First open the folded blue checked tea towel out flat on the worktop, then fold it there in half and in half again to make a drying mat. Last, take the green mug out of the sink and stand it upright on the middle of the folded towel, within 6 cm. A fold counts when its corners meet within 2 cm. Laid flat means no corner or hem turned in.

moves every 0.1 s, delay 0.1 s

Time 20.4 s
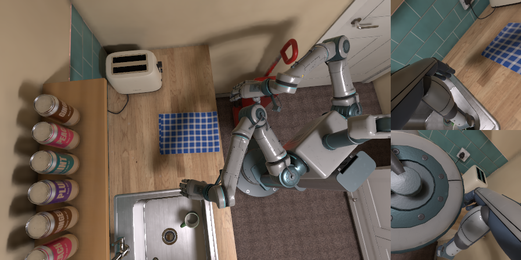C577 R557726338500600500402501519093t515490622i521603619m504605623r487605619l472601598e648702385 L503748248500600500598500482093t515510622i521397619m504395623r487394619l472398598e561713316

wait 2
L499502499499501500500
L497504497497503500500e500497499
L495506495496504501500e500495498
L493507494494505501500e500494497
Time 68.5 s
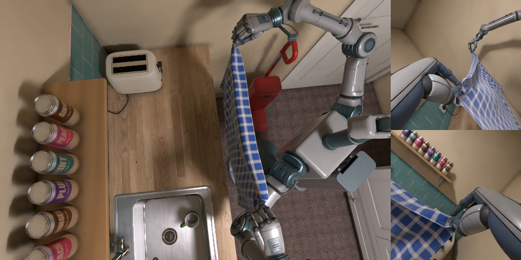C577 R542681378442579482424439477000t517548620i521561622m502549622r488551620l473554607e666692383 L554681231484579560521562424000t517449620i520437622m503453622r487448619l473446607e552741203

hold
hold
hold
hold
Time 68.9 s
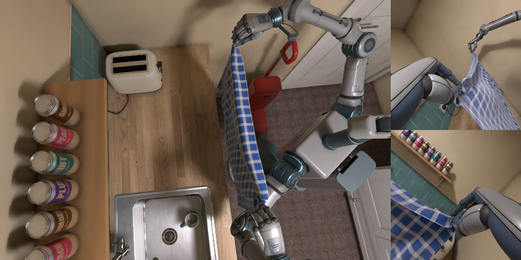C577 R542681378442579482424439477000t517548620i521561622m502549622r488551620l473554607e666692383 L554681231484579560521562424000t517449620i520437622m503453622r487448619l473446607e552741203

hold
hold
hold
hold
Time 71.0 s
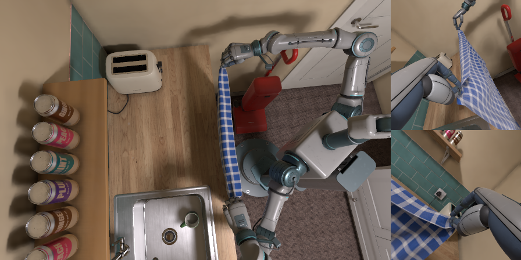C577 R535722377445583493418445487000t517548620i521561622m502549622r488551620l473554607e667693384 L538717231495598518526519405000t518449619i520437622m503453622r487448619l473446607e575753192

R478539497502505497500 L463538498e498519506
R478537498501505498500 L463536498e497515506
R478536498501504498500 L462535498e497512505
R477534498502504498500 L461535497500498501500
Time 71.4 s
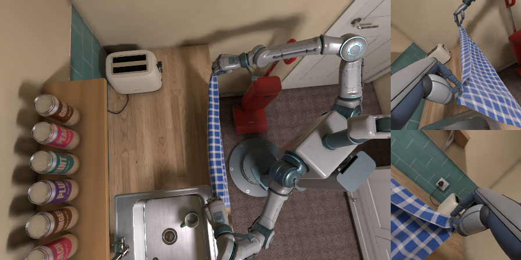C577 R525740376448585499415448492000t517548620i521561622m502549622r488551620l473554607e655691380 L522733231496598517525518405000t518449619i520437622m503453622r487448619l473446607e575760194

R477533497502504498500 L461534497499494500500
R477530496501504499500 L461532497498490498500
R480527497501504499500 L465528497497486497500
R482523498501503499500 L470523498496483498500
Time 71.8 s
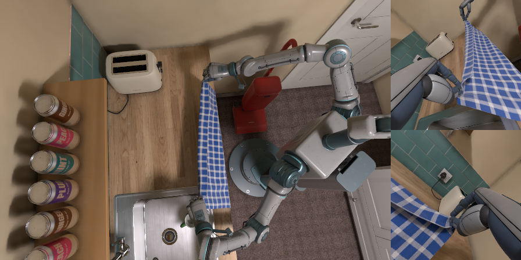C577 R515754375450587504413451496000t517548620i521561622m502549622r488551620l473554607e641694374 L505748230496599515533516407000t518449619i520436622m503453622r487448619l473446607e571767198

R484521498501503499500 L473521498496482498500
R484520498501503499500 L472521497496481497500
R483520498501503499500 L471522496496481497500e496504505
R482520499501503499500 L471521497496481497500
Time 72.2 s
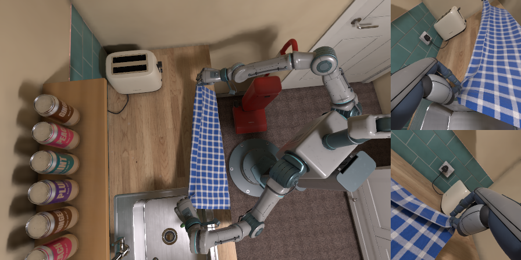C577 R509763374452588507412452499000t517548620i521561622m502549622r488551620l473554607e630698368 L494757229498600510553509416000t518449619i520436622m503453621r487448619l473446607e567771202

R483520498 L472521497496481497500
R484519498501502500500 L472521497497482497500
R484519499501503500500 L471521498497482497500
R483519498501502499500 L470521497496481497500
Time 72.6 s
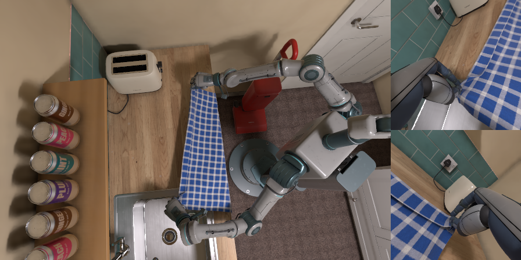C577 R501773374454588509412453502000t517548620i521561622m502549622r488551620l473554607e622704363 L480769227502600503576500436000t518448619i520436623m503454621r487448619l473446607e565772204

R482520498501501499500 L470521496496481498500e494490498
R481521498500502500500 L468522497496481498500
R480523498 L466525498496481497500
R480522498 L466525498497482498500
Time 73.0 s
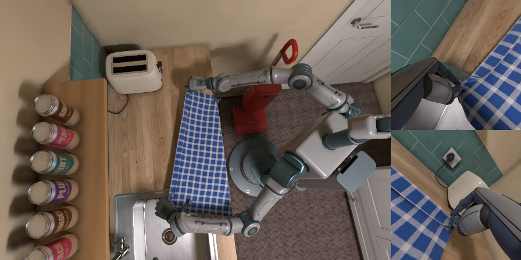C577 R493782373455589511411454504000t517548620i521561622m502549622r488551620l473554607e614715359 L467779226507600498591493459000t518448619i520436623m504455620r487448619l473446607e561768204

R488514500 L477515498498489499500
hold
R501498500 L500497499
hold
